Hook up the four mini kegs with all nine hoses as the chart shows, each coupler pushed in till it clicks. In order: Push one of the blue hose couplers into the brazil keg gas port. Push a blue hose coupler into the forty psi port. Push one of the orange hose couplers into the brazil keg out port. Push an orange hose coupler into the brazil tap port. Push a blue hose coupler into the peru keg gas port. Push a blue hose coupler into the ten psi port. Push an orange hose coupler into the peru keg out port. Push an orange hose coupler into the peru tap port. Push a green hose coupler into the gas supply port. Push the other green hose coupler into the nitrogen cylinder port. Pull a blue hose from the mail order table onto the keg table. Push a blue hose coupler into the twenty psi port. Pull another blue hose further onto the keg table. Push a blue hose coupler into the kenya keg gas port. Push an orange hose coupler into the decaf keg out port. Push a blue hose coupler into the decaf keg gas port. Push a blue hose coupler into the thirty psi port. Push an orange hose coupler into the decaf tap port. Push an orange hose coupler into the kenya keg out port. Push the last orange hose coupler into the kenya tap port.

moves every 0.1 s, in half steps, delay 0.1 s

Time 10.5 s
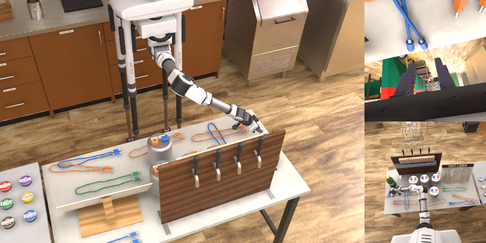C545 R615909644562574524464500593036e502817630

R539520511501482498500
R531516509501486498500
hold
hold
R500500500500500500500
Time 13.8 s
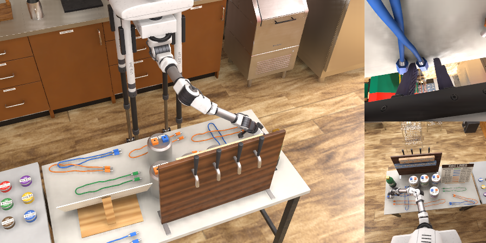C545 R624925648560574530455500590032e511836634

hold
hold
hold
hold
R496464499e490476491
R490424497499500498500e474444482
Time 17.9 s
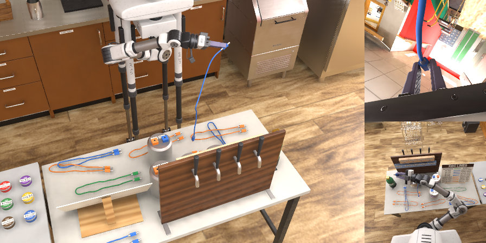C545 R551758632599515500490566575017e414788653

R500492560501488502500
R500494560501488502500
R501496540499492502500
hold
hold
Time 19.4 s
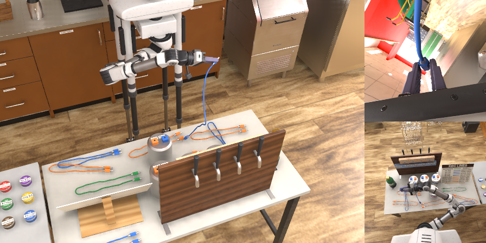C545 R543795646591532526459572556017e410815648

R474590393438506530500
R472588391439506533500
R472586391439504533500
R471582388438502535500
R470582390440502537500
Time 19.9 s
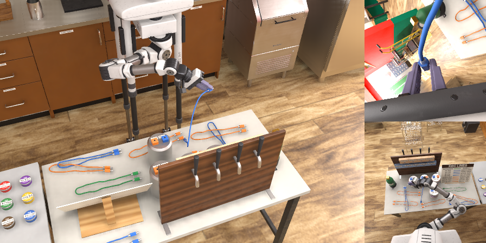C545 R536818619579562498439578515017e409810650

R470582390442500538500
R470580390442500538500
R469578388443498540500
R468576390443498540500
R470574390445498543500
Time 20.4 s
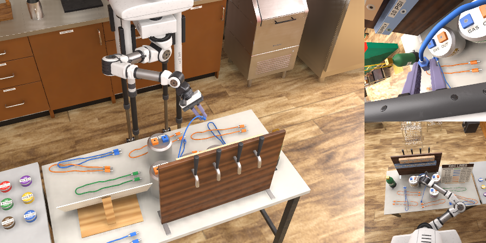C545 R527841588552575460415547477017e414800648

R470572392446498543500
R473568403453498541500
R476562416459500534500
R484556439470500525500
R492552462481500516500
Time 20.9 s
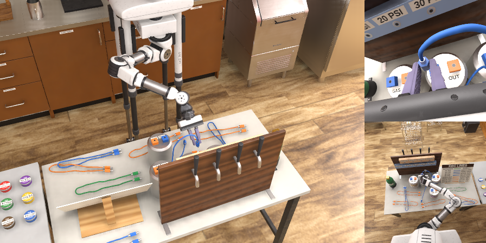C545 R521858566530569435407508465017e422799642

R497552482492500508500
R499548496
R500532500
hold
hold
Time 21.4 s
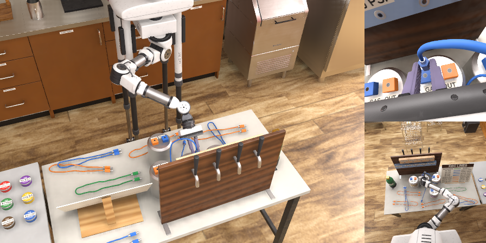C545 R520869562527567431406501465017e425806639

hold
hold
R503504503499500502500
R504506507
R507510512
R507510512501500502500
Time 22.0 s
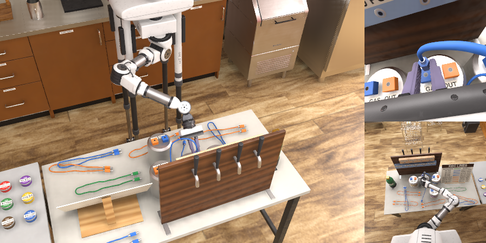C545 R521869563526567431406500465017e425807638

R506508510
R503506505
R499510502
R499514502
R500514500
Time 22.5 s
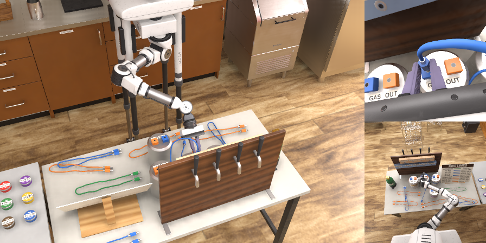C545 R522872565526568431406500465017e426808637

R500510500
R500508500
R500508500
R500508500
R500510500
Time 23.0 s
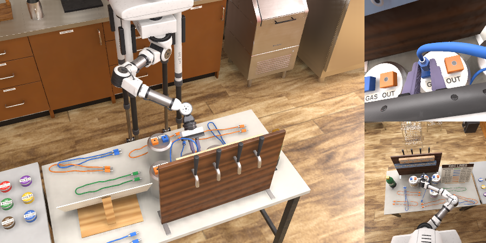C545 R522874565526568431406500465017e426810637

hold
hold
hold
hold
hold
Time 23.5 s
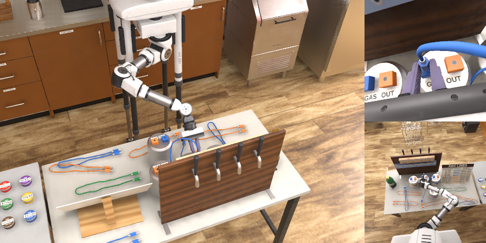C545 R522874565526567431406500465017e426810637

R501510498502500501500
R501516496504500501500
R501522496e510500494
R501524496504500501500e510504494
R501528496
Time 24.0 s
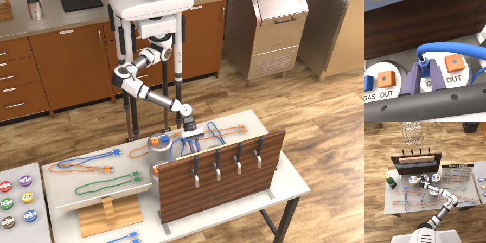C545 R522876565525568431406500465017e427810637

R502532494
R502530494506500502500
hold
hold
R502522494
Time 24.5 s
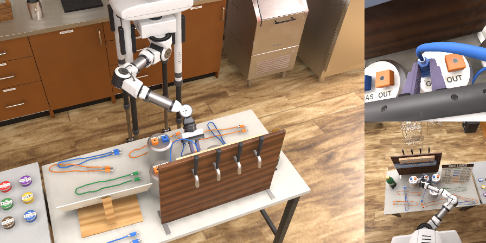C545 R522877565525568432406500465017e427811636

R501516496502500501500
R501510498500500500500
R501504498500500500500
R500500500500500500500
R500498500
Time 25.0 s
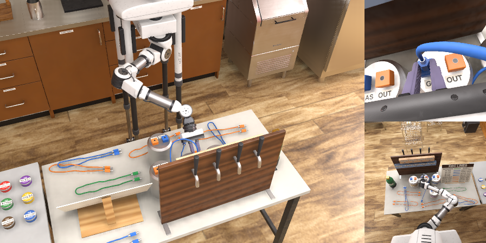C545 R522877565526568431406500465017e426812637

hold
hold
hold
R500498500498500499519
hold
hold
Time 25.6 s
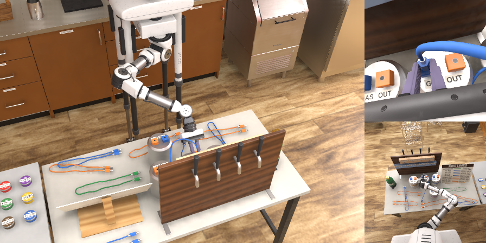C545 R522877565526567431406500465017e426812637

hold
hold
hold
hold
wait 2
R491472525
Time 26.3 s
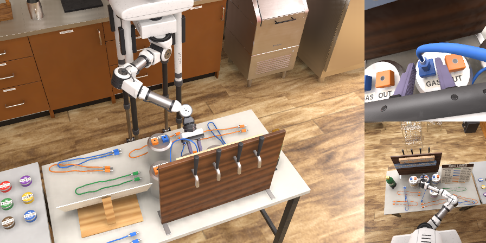C545 R522877565526567431406500465036e426812637

R484450551503494503500e472448527
R489466570511476511500e470432533
R500504575519456520500e486434527
R508538567521442522500e497452518
R509552558518438524500e494494507
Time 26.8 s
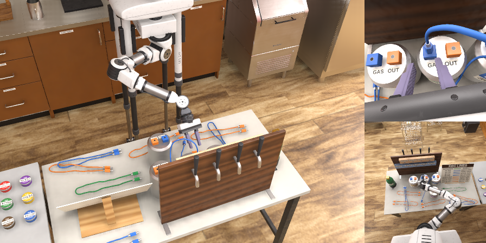C545 R520873580532576443416495446036e421798643

R506552552514436525500e496510499
R504548551510434524500
R501544548504432522500
R497542549502432521500
R493538548500432521500
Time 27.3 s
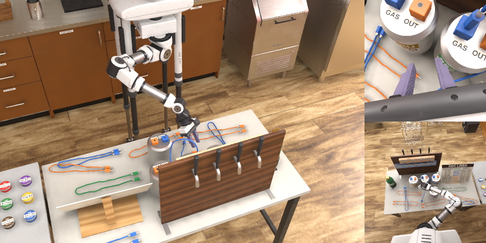C545 R521884592540587470456489411036e421800643

R493536548499432518500
R492536545500432516500
R490534545498430514500
R490534545499430512500
R488534542501430511500
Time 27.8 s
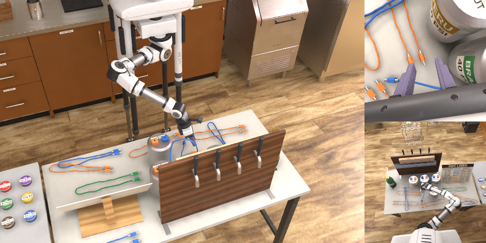C545 R519894605536593495524486404036e421807641

R487532540502430509500
R483532539502430509500
R481532538504430507500
R478532535506430508500
R475530530509430507500
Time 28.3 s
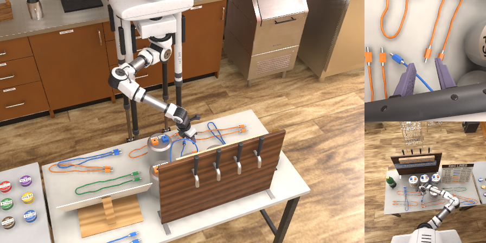C545 R515903616525595518576492436036e423816638

R473528530512432508500
R474526528515434506500
R474526526515438504500
R478522521514448502500
R483516516512460501500
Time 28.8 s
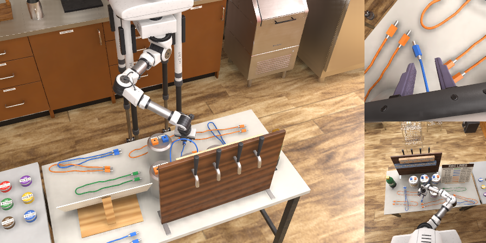C545 R508910623505593538599500489036e429823634

R490508507506478500500
hold
hold
hold
R500530515502506501500
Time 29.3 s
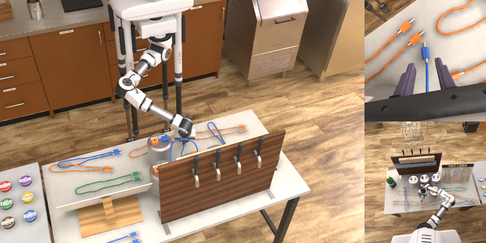C545 R506911624499591542600499503036e430824634

R499558527502512501500
R498566531502510501500
R499554525
R500532515
hold
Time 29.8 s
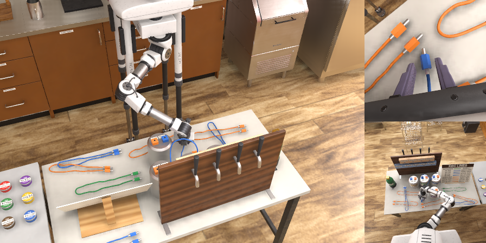C545 R506924630501590543600500497036e430831634

R500500500
hold
R500500500500500500464
hold
hold
hold
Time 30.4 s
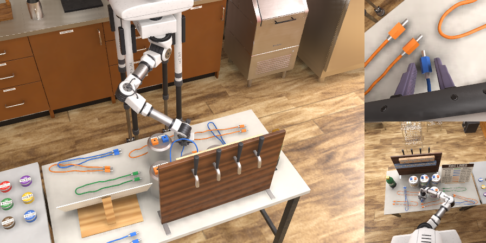C545 R506924631501590543600500497027e430831634

hold
hold
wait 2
R501462498498502499500
R502422492494508498500
R506392477482522497500
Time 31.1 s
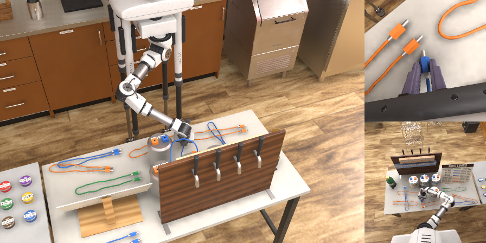C545 R506919630502591542600500496017e427827635

R510384463469538493500
R513384452462548487500
R514388450462552481500
R513388447465552478500
R513386446466554474500
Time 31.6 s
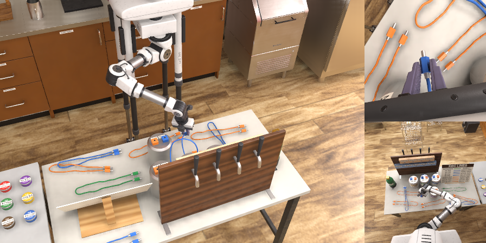C545 R509890620521597510591484462017e414805646

R512386441471554471500
R511388437474554468500
R509388430481556466500
R507390423485556463500
R504394412492556462500e484508514
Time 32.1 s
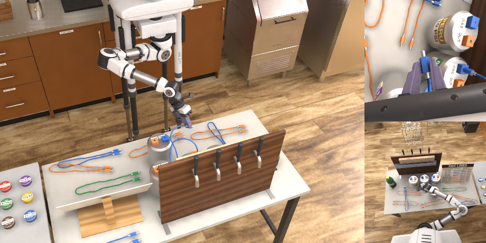C545 R512864605540588475559454434017e407795657

R500400402498556462500e490524499
R498408396506554462500e504518487
R495418391510552463500
R494428388516552465500
R490440387518554466500
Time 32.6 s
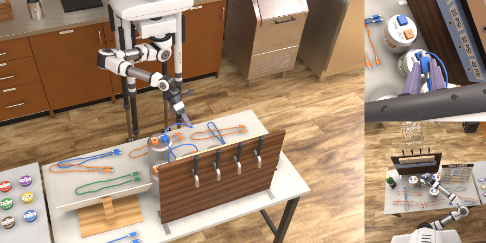C545 R511837577549573452499446416017e409797655

R484458392522556467500
R480480399522556467500
R475510412521556469500
R469540425523558471500
R462572442522560473500
